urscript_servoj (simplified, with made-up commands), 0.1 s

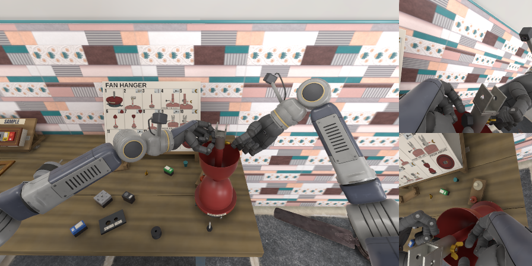R joints 32 71 -41 76 90 -104 83, 514 -90 1045, -41 84 -34, 60 -3 -80, 7, tips 17 32 106, 18 63 108, 7 44 74, -10 40 66, -21 39 60. L joints 40 75 -80 96 91 -26 49, 535 -47 1041, -11 -88 -45, -96 21 -17, 12, tips 17 -28 106, 17 -66 107, 6 -43 74, -10 -40 66, -22 -39 59. Torso joints 502. Base. Head 0 36. Camera 122 0 1379, 81 0 -59, 0 -100 0
right: servoj([0.5611, 1.2332, -0.7209, 1.3302, 1.5624, -1.8114, 1.4471])
right: rq_move(238)
right: set_thumb([0.017, 0.032, 0.106])
right: set_index([0.018, 0.063, 0.108])
right: set_middle([0.007, 0.044, 0.074])
right: set_ring([-0.010, 0.040, 0.066])
right: set_little([-0.021, 0.039, 0.060])
left: servoj([0.7046, 1.3124, -1.4007, 1.6714, 1.5881, -0.4620, 0.8623])
left: rq_move(222)
left: set_thumb([0.017, -0.028, 0.106])
left: set_index([0.017, -0.066, 0.107])
left: set_middle([0.006, -0.043, 0.074])
left: set_ring([-0.010, -0.040, 0.066])
left: set_little([-0.022, -0.039, 0.059])
set_torso([0.502])
set_base([0.000, 0.000, 0.0000])
set_head([0.0017, 0.6273])

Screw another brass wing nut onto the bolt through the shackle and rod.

right: servoj([0.5612, 1.2319, -0.7213, 1.3304, 1.5617, -1.8108, 1.4462])
right: set_index([0.018, 0.062, 0.108])
left: servoj([0.7029, 1.3131, -1.4029, 1.6730, 1.5801, -0.4604, 0.8708])
left: rq_move(221)
left: set_thumb([0.017, -0.027, 0.106])
left: set_index([0.017, -0.067, 0.107])
left: set_middle([0.006, -0.044, 0.074])
left: set_little([-0.021, -0.039, 0.059])
set_torso([0.503])
